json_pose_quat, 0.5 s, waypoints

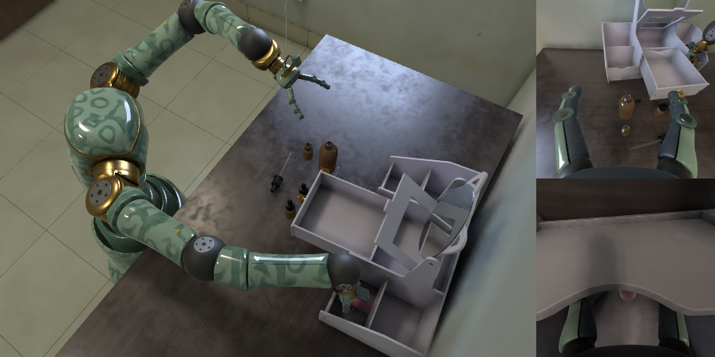R 552 -457 17, 19 -15 -97, 62 78 0, 12, tips 0 -11 96, 0 12 96. L 552 -66 220, 60 -68 -43, -75 -66 0, 83, tips 0 49 96, 0 -49 96. Camera 396 -621 918, 3 48 -87, 98 -18 -6
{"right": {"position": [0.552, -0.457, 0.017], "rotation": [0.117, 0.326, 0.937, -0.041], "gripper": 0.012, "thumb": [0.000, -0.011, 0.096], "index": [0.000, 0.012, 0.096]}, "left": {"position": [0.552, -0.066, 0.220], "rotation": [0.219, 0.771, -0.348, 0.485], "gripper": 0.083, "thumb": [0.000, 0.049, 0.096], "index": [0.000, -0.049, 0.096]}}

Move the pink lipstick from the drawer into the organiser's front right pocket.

{"right": {"gripper": 0.021, "thumb": [0.000, -0.016, 0.096], "index": [0.000, 0.016, 0.097]}, "left": {"thumb": [0.000, 0.050, 0.096]}}
